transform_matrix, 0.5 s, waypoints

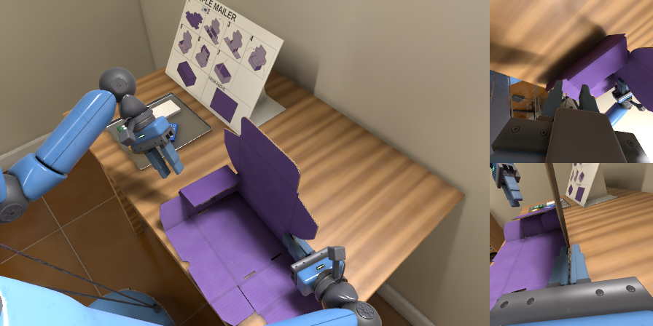R 522 -165 56, 21 95 -22, 98 -22 -2, 6. L 407 129 115, 8 -56 -82, 62 -62 49, 30. Base. Camera 203 -388 774, 41 49 -77, 76 -64 0
right matrix: 0.066 0.976 0.209 0.522 0.209 -0.218 0.953 -0.165 0.976 -0.020 -0.219 0.056; gripper: 0.006
left matrix: 0.783 0.617 0.082 0.407 0.547 -0.619 -0.564 0.129 -0.297 0.486 -0.822 0.115; gripper: 0.030
base: 0.000 0.000 0.000

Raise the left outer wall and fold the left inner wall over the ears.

right matrix: 0.060 0.978 0.201 0.526 0.223 -0.210 0.952 -0.170 0.973 -0.012 -0.231 0.054; gripper: 0.000
left matrix: 0.253 0.963 0.090 0.367 0.737 -0.131 -0.663 0.145 -0.626 0.234 -0.744 0.091; gripper: 0.020
